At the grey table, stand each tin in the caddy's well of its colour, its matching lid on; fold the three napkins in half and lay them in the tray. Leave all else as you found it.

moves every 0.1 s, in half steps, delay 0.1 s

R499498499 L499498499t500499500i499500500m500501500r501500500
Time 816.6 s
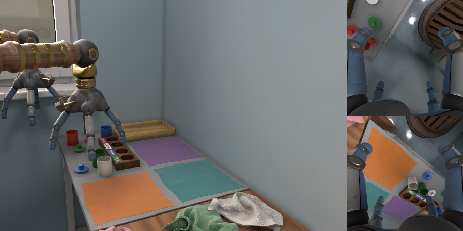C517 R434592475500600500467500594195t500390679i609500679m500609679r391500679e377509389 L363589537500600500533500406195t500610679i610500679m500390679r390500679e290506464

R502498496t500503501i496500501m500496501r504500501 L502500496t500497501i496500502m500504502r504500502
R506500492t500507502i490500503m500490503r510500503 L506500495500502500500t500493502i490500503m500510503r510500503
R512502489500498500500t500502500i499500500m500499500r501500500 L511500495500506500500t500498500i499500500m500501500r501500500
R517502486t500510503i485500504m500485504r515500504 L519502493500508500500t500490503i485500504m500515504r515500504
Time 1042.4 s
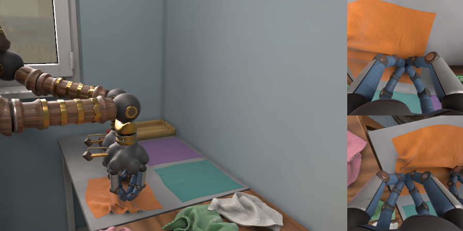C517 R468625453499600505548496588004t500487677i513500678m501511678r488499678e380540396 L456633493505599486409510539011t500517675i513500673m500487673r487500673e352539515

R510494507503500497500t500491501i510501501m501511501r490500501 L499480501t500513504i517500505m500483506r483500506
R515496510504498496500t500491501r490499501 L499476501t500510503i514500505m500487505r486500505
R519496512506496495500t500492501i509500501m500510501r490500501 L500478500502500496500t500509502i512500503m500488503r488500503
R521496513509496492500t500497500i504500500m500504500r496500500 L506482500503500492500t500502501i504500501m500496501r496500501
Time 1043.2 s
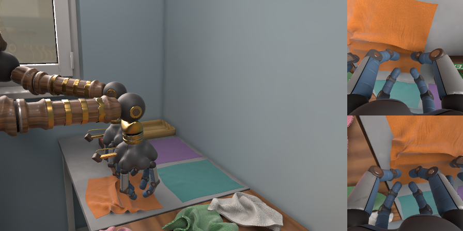C517 R477624458507599515542484589035t500472678i527500679m501527679r473499679e382541398 L462626494515598489409518538047t500533679i533500679m500467679r467500679e349540515

R522498515507498493500t500494500i507500500m500508500r492501500 L532492508503498489500t500505500i505500500m500495500r495500500
R522498515507498490500t500498500i503500500m500503500r497500500 L534492509503498489500t500501500i501500500m500499500r499500500
R521498513507496490500t500493500i506500500m499507500r493500500 L535492511503498489500t500503500i504500500m500496500r496500500
R521498513509496492500t500498500i502500500m499502500r498500500 L534494509503500489500t500502500
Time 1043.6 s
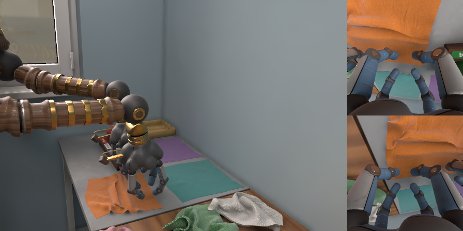C517 R483624462512597520539477589046t500467678i533500678m500533679r467500679e383541399 L470625496523597492410524538054t500537679i536500679m500463679r463500679e352539516

R521498513507496493500t500494500i507500500m500507500r493500500 L531498509502500490500
R521500513506498495500 L527500511502498493500
R521506513 L522504512503498494500
R518510510 L518510510
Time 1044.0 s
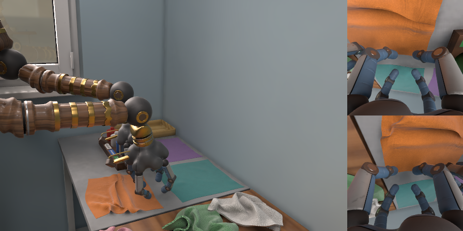C517 R488625465515596525537471589058t500461678i539500678m500539679r461500679e385542401 L477625498528596494412528537058t500539679i539500679m500461679r461500679e356537516

R513510507 L513512507499500499500
R508508506 L508508506
R503508503 L504506504
R499510501 L497510503
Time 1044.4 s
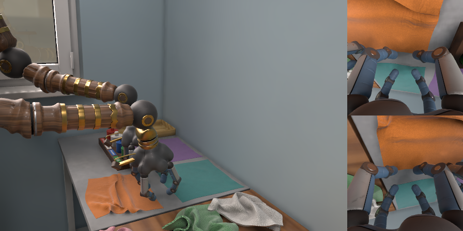C517 R491628466515596525537471589059t500461678i540500679m500540679r461500679e388542404 L480628500528596493412529537058t500539679i539500679m500461679r461500679e359536517

R497510500 L496510501
R497510500 L497510500
R497508500 L497508500
R497506500 L497506500
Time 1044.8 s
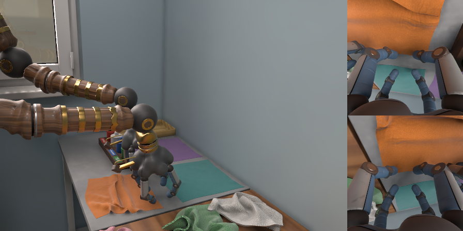C517 R491630466515596525537471589059t500461678i540500679m500540679r461500679e388543404 L480631500528596494412529537058t500539679i539500679m500461679r461500679e359536517

R501502501 L500502500
R503498503 L503502500
R507498504 L506502503
R511500506 L511500506
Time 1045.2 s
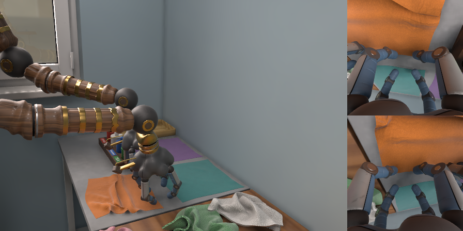C517 R492631467515596525537471588059t500461678i540500679m500540679r461500679e389543405 L480631500528596494412528537058t500539679i539500679m500461679r461500679e361536517

R514498506 L514500506
R514498506 L514500506
R514498506 L514500506
R514496506 L514500506t500501501
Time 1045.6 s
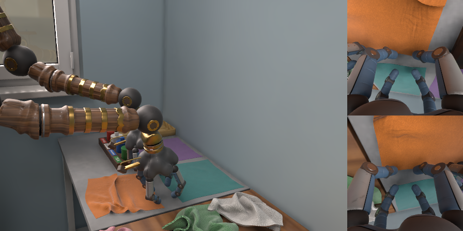C517 R496631468515596525537471588059t500461678i540500679m500540679r460500679e392543408 L483631501528596494411528537058t500538679i539500679m500461679r461500679e364534518

R514498506 L514500506
R514498506 L513502507
R515498508 L513502507
R515498508 L515502508t500502500
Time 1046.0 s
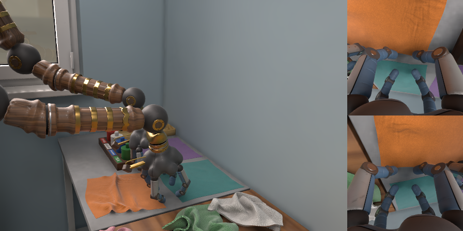C517 R499631470515596525537471588059t500461678i540500679m500540679r460500679e395544411 L486631503528596494411528537058t500538679i539500679m500461679r461500679e368532518

R511498506 L513502507
R510498507 L511502506
R508498506 L508500506
R506498503 L507500504t500501501
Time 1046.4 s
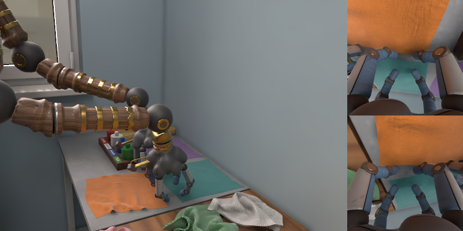C517 R502631471515596525537471589059t500461678i540500679m500540679r460500679e397544413 L489631504528596494411528537059t500539678i539500679m500461679r461500679e371531519

L503500503
R500498500 Lt500501501
Lt500501501
hold
L499502501
R497492500
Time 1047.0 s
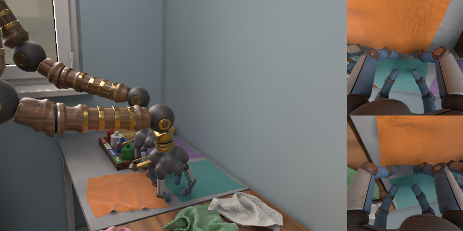C517 R503631471515596525537471588059t500461678i540500679m500540679r460500679e398544414 L490631504528596494412528537059t500539679i539500679m500461679r461500679e372530519

R497486500 Lt500500501
R493486498
R489492497
R480496491
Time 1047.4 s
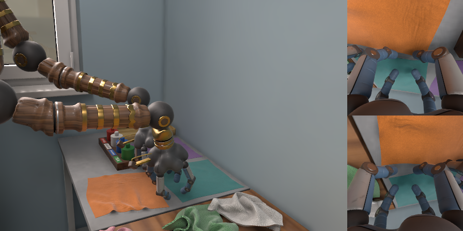C517 R502629471515596525537471588059t500461678i540500679m500540679r460500679e397544413 L490631504528596494411528537058t500539679i539500679m500461679r461500679e372530519

R472498485
R469498485
R472498485
R483500491
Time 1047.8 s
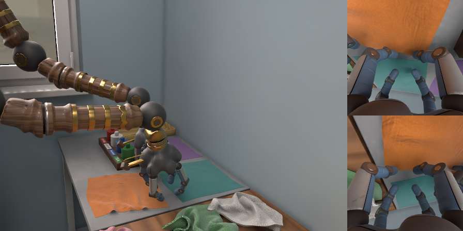C517 R497628468515596525537471589059t500461678i540500679m500540679r460500679e392543409 L490631504528596494411528537058t500539679i539500679m500461679r461500679e372530519

R492506497 Lt500501500
R499508501
R499506501
R497504500
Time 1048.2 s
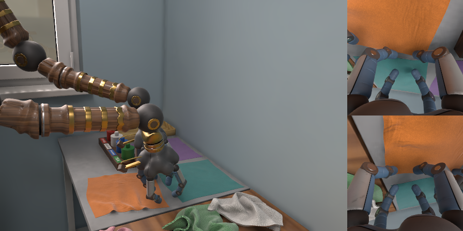C517 R495630467515596525537471588059t500461678i540500679m500540679r460500679e391543407 L490631504528596494411528537058t500539679i539500679m500461679r461500679e372530519

R497502500
hold
R499500501
hold
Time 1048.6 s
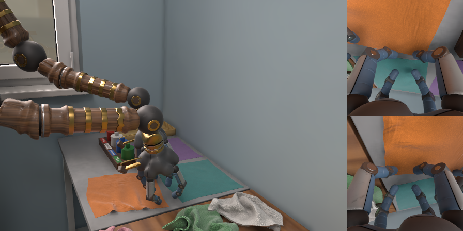C517 R495631467515596525537471588059t500461678i540500679m500540679r460500679e391543407 L490631504528596494412528537058t500539679i539500679m500461679r461500679e372530519

hold
R500498500
R504498502
R506498503
R506498503
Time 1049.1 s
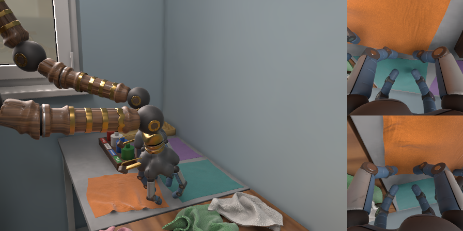C517 R496631467515596525537471588059t500461678i540500679m500540679r460500679e392543408 L490631504528596494412528537058t500539679i539500679m500461679r461500679e372530519

R506498503
R507498504
hold
hold
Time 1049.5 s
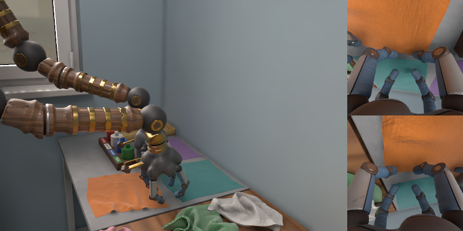C517 R498631468515596525537471588059t500461678i540500679m500540679r460500679e393543410 L490631504528596494412528537058t500539679i539500679m500461679r461500679e372530519

hold
R496498504
R491498508
hold
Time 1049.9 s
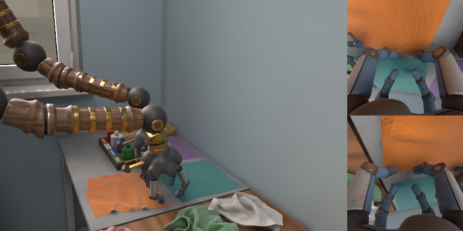C517 R497631469515596525537471588059t500461678i540500679m500540679r460500679e393543409 L490631504528596494412528537058t500539679i539500679m500461679r461500679e372530519

hold
hold
R494500503
R494498505
R496498504
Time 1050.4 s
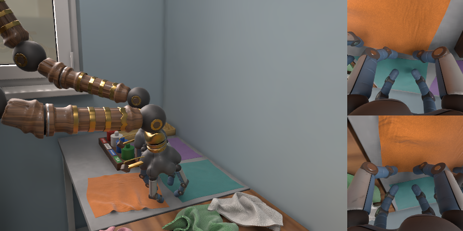C517 R497631469515596525537471589059t500461678i540500679m500540679r460500679e393543409 L490631504528596494412528537058t500539679i539500679m500461679r461500679e372530519

hold
hold
hold
R494498503
R493498507
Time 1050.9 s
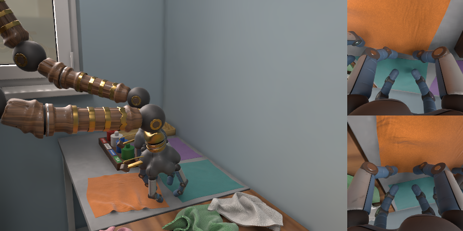C517 R496631470515596525537471588059t500461678i540500679m500540679r460500679e393543409 L490631504528596494412528537058t500539679i539500679m500461679r461500679e372530519

R494498505
hold
hold
R494498503
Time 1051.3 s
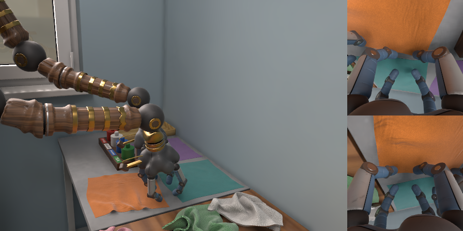C517 R496631471515596525537471588059t500461678i540500679m500540679r460500679e393543409 L490631504528596494412528537058t500539679i539500679m500461679r461500679e372530519

R491498505
hold
hold
hold
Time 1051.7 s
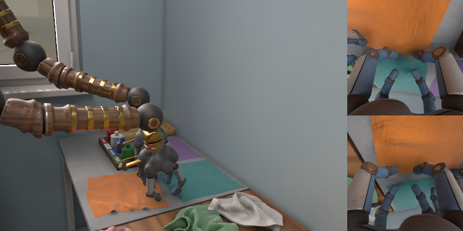C517 R495631471515596525537471589059t500461678i540500679m500540679r460500679e392543409 L490631504528596494412528537058t500539679i539500679m500461679r461500679e372530519

R501496499
R504494496
R503494497
hold
Lt500500501
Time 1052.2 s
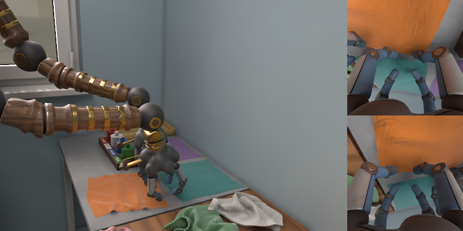C517 R496630471515596525537471588059t500461678i540500679m500540679r460500679e393543409 L490631504528596494412528537058t500539679i539500679m500461679r461500679e372530519

hold
R499498499
R500498497
R503498494
hold
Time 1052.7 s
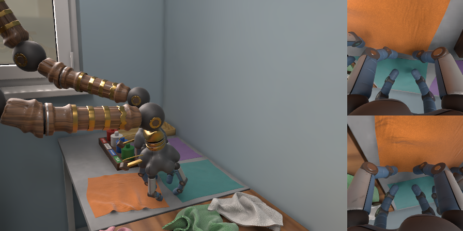C517 R496630470515596525537471589059t500461678i540500679m500540679r460500679e393543409 L490631504528596494411528537058t500539679i539500679m500461679r461500679e372530519

Lt500501500
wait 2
R501498499
R504500496
hold
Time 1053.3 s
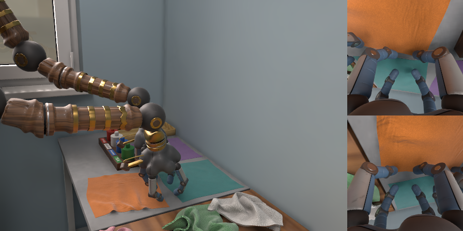C517 R497630470515596525537471589059t500461678i540500679m500540679r460500679e393543409 L490631504528596494412528537058t500539679i539500679m500461679r461500679e372530519

R499498499
hold
Lt500501501
R499498499
R503498497
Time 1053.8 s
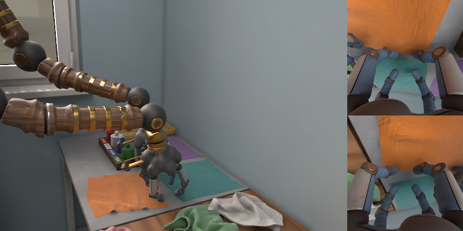C517 R497630469515596525537471588059t500461678i540500679m500540679r460500679e393543409 L490631504528596494412528537058t500539679i539500679m500461679r461500679e372530519

R504498496
Lt500501500
hold
hold
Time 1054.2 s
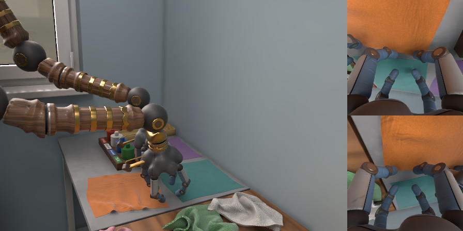C517 R498630469515596525537471588059t500461678i540500679m500540679r460500679e393543410 L490631504528596494411528537058t500539679i539500679m500461679r461500679e372530519

R492500500
R487502501
R490504501
R496506501
R500504500
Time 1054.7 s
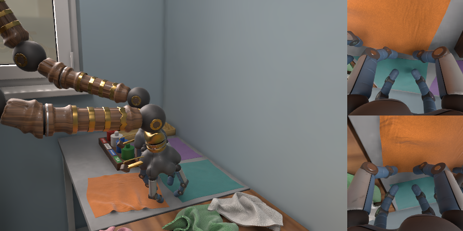C517 R497631469515596525537471589059t500461678i540500679m500540679r460500679e393543409 L490631504528596494412528537058t500539679i539500679m500461679r461500679e372530519

R503500503t500499501
R507500504
R511500506 Lt500501501
R511500506t500498501
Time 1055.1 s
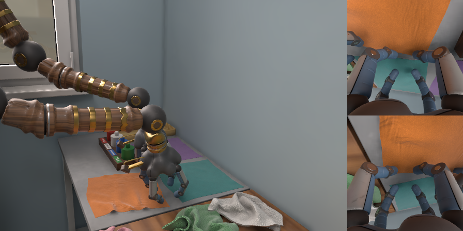C517 R498631469515596524537472589058t500462678i540500679m500540679r460500679e394544410 L490631504528596494412528537058t500539679i539500679m500461679r461500679e372530519

R511500506
R513502505
R513502505t500499501
R511500506
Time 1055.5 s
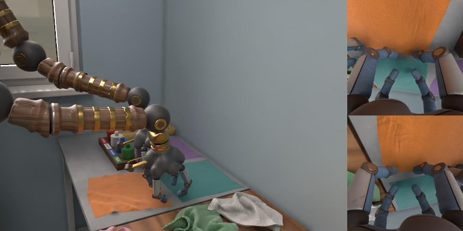C517 R500631470515596524537472589059t500461678i540500679m500540679r460500679e396544413 L490631504528596494412528537058t500539679i539500679m500461679r461500679e372530519

R511500506
R508502506t500499501
R504502504
R503502503
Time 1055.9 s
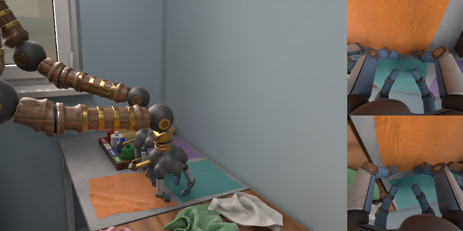C517 R503631471515596524537472589059t500461679i540500679m500540679r460500679e398544414 L490631504528596494412528537058t500539679i539500679m500461679r461500679e372530519

hold
hold
hold
R499494501 L497494500
R497488500 L494488497t500502500i501500500m500499500r499500500
